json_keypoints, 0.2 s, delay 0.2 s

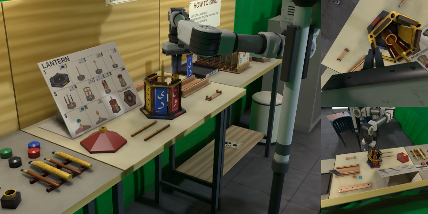R 650 223 174, 0 0 -100, 17 99 0, 7. Base. Camera -686 1158 677, 78 -50 -38, -54 -84 0
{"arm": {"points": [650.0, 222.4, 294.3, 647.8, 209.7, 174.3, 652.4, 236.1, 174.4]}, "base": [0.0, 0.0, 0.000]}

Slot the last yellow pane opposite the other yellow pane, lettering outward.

{"arm": {"points": [649.7, 222.3, 286.3, 648.1, 212.9, 166.3, 651.6, 232.6, 166.3]}, "base": [0.1, 0.1, 0.000]}
